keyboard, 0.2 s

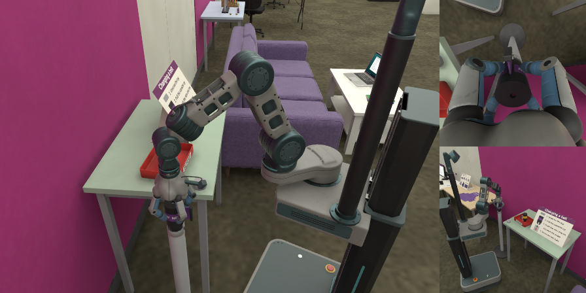R -145 727 700, 0 100 -1, -85 0 -53, 48, tips 0 -33 156, 33 0 157, 0 33 156, -33 0 157. Base. Camera 833, 0 56 83, 100 0 0

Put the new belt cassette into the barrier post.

> f5 x15 index 0 0 -1 middle 0 0 -1 ring 0 0 -1
